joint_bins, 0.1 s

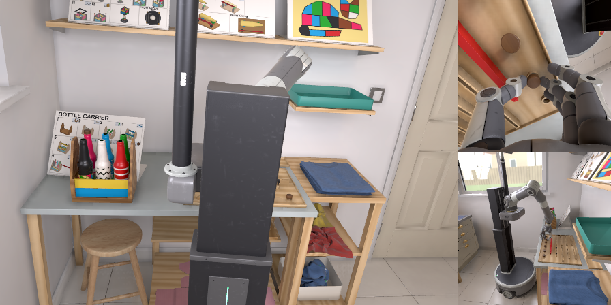R joints 35 64 42 121 -85 42 -105, 443 49 38, -12 6 -99, -91 39 14, 21, tips 0 -26 176, 30 33 178, 0 19 179, -30 32 178. Torso joints 844. Base. Camera -971 51 814, 92 -2 -38, 1 -100 9

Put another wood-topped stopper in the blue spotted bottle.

129 127 129 129 129 128 127 11 128 128 128 128 128 128 128 128 128 128 128 128 128 128 128 128
